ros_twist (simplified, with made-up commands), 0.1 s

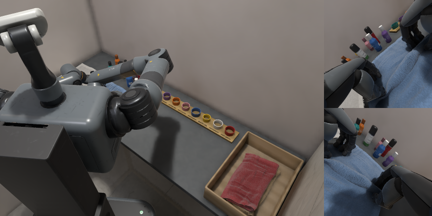R 475 9 18, 1 -1 -100, 85 -52 2, 19, tips 17 32 122, 25 66 124, 6 70 124, -14 67 121. L 579 142 18, 2 -1 -100, -74 68 -2, 26, tips 17 -29 123, 26 -70 124, 6 -71 124, -14 -67 121. Base. Camera -386 -363 933, 68 11 -72, 11 -99 -4

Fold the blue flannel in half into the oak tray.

right_twist: {linear: {x: 0.000, y: 0.000, z: 0.000}, angular: {x: 0.00, y: 0.00, z: 0.00}}
right_gripper: {position: 0.000}
right_thumb: {thumb_x: -0.001, thumb_y: 0.060, thumb_z: -0.022}
right_index: {index_x: -0.004, index_y: -0.045, index_z: -0.008}
right_middle: {middle_x: 0.000, middle_y: -0.025, middle_z: -0.005}
right_ring: {ring_x: 0.003, ring_y: -0.019, ring_z: 0.000}
left_twist: {linear: {x: 0.000, y: 0.000, z: 0.000}, angular: {x: 0.00, y: 0.00, z: 0.00}}
left_gripper: {position: 0.000}
left_thumb: {thumb_x: 0.009, thumb_y: -0.118, thumb_z: -0.070}
left_index: {index_x: -0.011, index_y: 0.076, index_z: -0.033}
left_middle: {middle_x: 0.000, middle_y: 0.045, middle_z: -0.011}
left_ring: {ring_x: 0.000, ring_y: 0.000, ring_z: 0.000}
cmd_vel: {linear: {x: 0.000, y: 0.000}, angular: {z: 0.00}}
